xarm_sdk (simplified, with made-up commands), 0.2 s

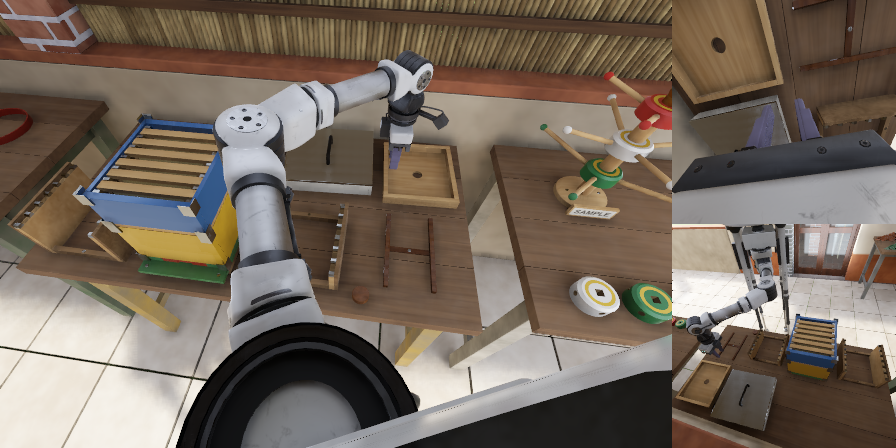R 765 -311 181, 0 0 -100, -94 35 0, 30. Base. Head -15 54. Camera 240 -18 710, 56 -15 -81, -26 -97 0
arm.set_servo_cartesian([765.4, -311.0, 180.8, 180.0, -0.1, -110.7])
arm.set_gripper_position(235)
base.move(0.0, 0.0, 0.0)
head.move(-14.8, 54.5)

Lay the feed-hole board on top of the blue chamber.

arm.set_servo_cartesian([753.8, -363.3, 159.4, 180.2, -0.3, -110.7])
